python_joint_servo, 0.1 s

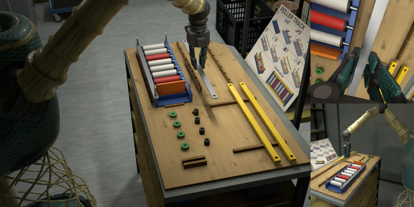R joints 141 17 26 100 -37 -54 -39, 755 -150 150, 0 -1 -100, 96 -28 0, 20. Torso joints 627. Base. Camera 12 -1339 989, 33 73 -60, 89 -45 -5
arm.servo_j([2.462, 0.298, 0.447, 1.753, -0.650, -0.940, -0.673])
arm.gripper.move(0.020)
torso.move(0.627)
base.move(0.000, 0.000, 0.000)

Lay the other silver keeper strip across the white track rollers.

arm.servo_j([2.445, 0.242, 0.505, 1.734, -0.631, -0.946, -0.615])
arm.gripper.move(0.000)
torso.move(0.628)
